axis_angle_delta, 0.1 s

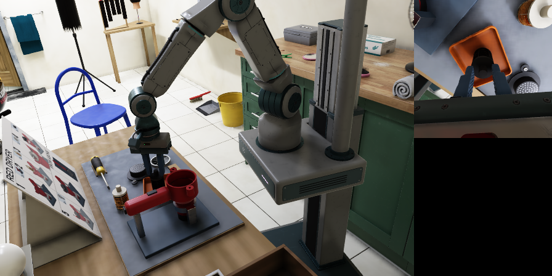R 501 82 92, 0 -1 -100, 91 -41 0, 30. Base. Camera 514 949 647, -18 -86 -48, -96 25 -9

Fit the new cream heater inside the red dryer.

position: 0.0 0.0 0.6; rotation: 0.83 0.52 -0.19 0.1
base: 0.0 0.0 0.0
